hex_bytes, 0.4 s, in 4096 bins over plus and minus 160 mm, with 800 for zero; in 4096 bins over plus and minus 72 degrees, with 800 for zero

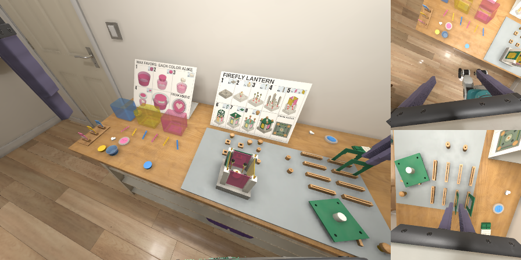R 630 407 253, 0 100 0, 34 0 94, 18. L -300 139 169, 0 100 0, 98 0 22, 128. Base. Camera 542, 0 72 70, 100 0 0

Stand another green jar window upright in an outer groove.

7E480C8BB7F881380FDC2800800800800800800000800800800
